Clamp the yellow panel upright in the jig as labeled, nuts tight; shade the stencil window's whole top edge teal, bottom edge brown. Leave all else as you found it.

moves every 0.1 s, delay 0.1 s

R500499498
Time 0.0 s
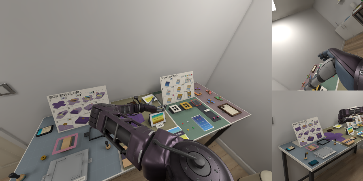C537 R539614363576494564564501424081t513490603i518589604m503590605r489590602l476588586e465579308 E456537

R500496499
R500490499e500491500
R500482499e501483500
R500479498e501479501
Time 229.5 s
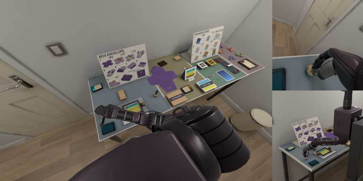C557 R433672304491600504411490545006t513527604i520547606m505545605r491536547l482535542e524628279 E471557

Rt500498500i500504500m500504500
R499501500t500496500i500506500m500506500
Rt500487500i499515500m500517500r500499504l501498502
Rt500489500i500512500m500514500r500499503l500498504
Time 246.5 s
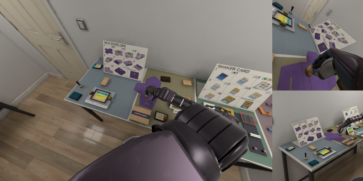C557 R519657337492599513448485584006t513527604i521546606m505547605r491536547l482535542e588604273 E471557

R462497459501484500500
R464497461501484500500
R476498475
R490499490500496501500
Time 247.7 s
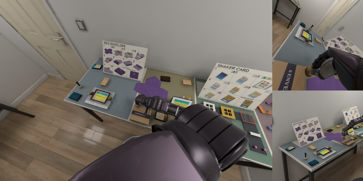C557 R502656318488599512429483568006t513527604i521546606m505547605r491536547l482535542e584608270 E471557

B518534474
B521541469
B524545465
B527550461
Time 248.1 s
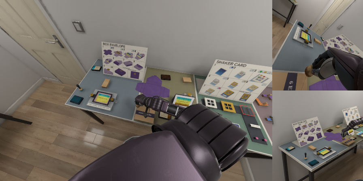C557 R502656318488599512429483568006t513527604i521546606m505547605r491536547l482535542e584609270 E471557

B530555458
B532559454
B533561452
B535565449
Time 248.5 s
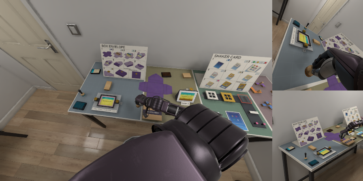C557 R502656319488599512429483568006t513527604i521546606m505547605r491536547l482535542e584608270 E471557

B536565449
B537567447
B537567447
B536567448
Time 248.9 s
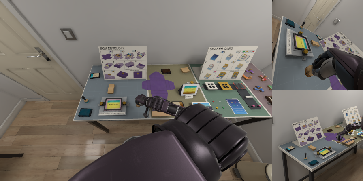C557 R502656319488599512429483568006t513527604i521546606m505547605r491536547l482535542e585608271 E471557

B536566449
B535563451
B533560453
B531557455
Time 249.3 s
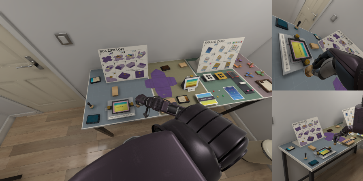C557 R503656319488599512429483568006t513527604i521546606m505547605r491536547l482535542e585608271 E472557

B529553458
B526548463
B523543467
B519538471
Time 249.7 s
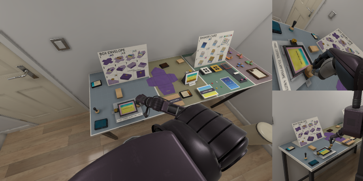C557 R503656319488599512429483568006t513527604i521546606m505547605r491536547l482535542e586608270 E472557

B516531476
B513525481
B509518486
B505511491
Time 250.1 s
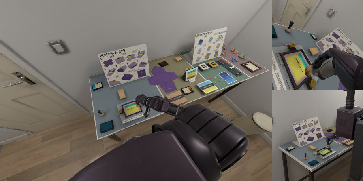C557 R503656319488599512429483568006t513527604i521546606m505547605r491536547l482535542e586608270 E472557

hold
hold
hold
Ri497491496
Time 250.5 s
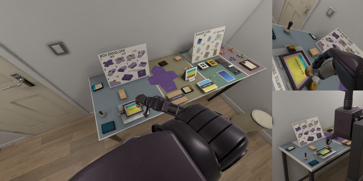C557 R503656319488599512429483568006t513527604i521546606m505547605r491536547l482535542e585608270 E472557

hold
hold
hold
hold
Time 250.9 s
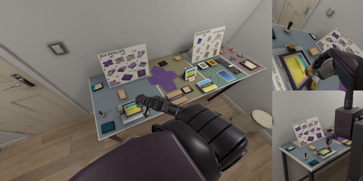C557 R502656319488599512429483568007t513527604i520546606m505546605r491536547l482535542e585608270 E471557

R500512496497498497500
R501523493495497495500
R501527493496497496500
R500522497
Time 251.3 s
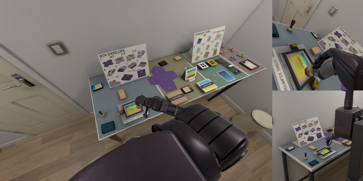C557 R503660317491599508427488567007t513527604i520546606m505546605r491536547l482535542e584609271 E471557

R499517499
R499513500
R499509499
R499506499
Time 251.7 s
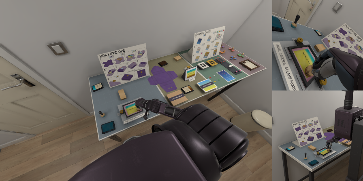C557 R503668317492599507426490566007t513527604i520546606m505546605r491536547l482535542e582611270 E471557

R499504499
R499502500
hold
hold
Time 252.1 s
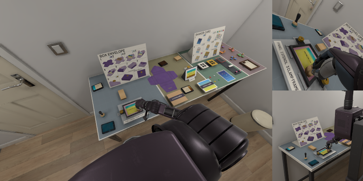C557 R503670316492599507426489566007t513527604i520546606m505546605r491536547l482535542e582611269 E471557

Rt501512497
hold
hold
R503501500
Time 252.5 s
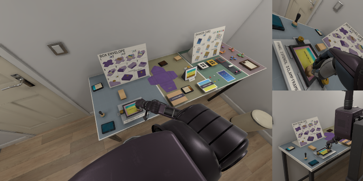C557 R503670316492599507426490566007t512527604i520546606m505546605r491536547l482535542e582611269 E471557

R507501500
R506501500
R502501500t501509497i499494498m500498499
R498501503
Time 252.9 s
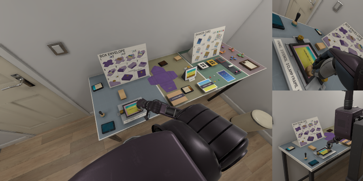C557 R505670317492599507426489566007t512526604i520546605m505546605r491536547l482535542e583610269 E471557

R497501505
R499500502
R499500497
R492500492
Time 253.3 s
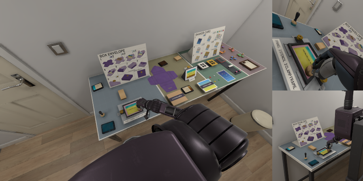C557 R505670318492599507426490566007t512527604i521546606m505547605r491536547l482535542e583610270 E471557

R481501490t502510497i498493497m500496498
R472500488
R469500488t502508498i498494498
R468500487m500497499
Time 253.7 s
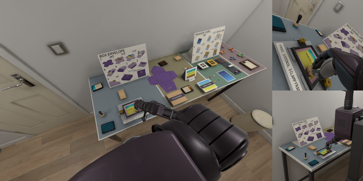C557 R499670314492599507426489566007t512527604i521546605m505547605r491536547l482535542e579614268 E471557

R468500487
R470500488
R474500490
R483500493
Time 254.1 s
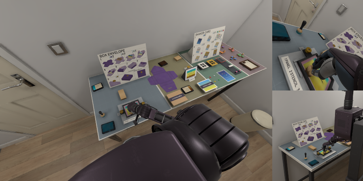C557 R487670309492599507426490566007t512526604i520546606m505547605r491536547l482535542e569621264 E471557

hold
R497500503
R498501505
R499501502
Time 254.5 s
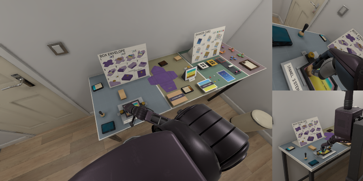C557 R483670308492599507426490566007t512526604i520546606m505547605r491536547l482535542e566623263 E471557

R501501497
R501500496
hold
R503500501
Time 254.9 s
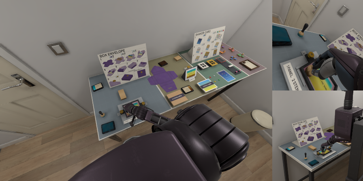C557 R484670308492599507426490566007t512526604i520546606m505547605r491536547l482535542e566623263 E471557

R506500502
R502500501
R496501499
R502501502
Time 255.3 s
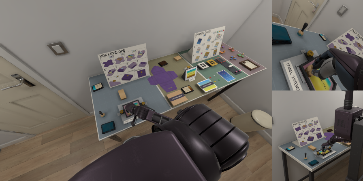C557 R485670308492599507426490566007t512526604i520546606m505547605r491536547l482535542e567623263 E471557

R514500507
R525500511t502510497
R529501512
R530501513
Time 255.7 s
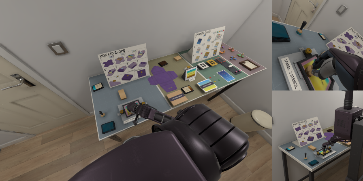C557 R490670310492599507426490566007t512526604i520546606m505547605r491536547l482535542e571620265 E472557

R529500512
R527500511
R524500509t502510497i498493497
R515500506m500496498
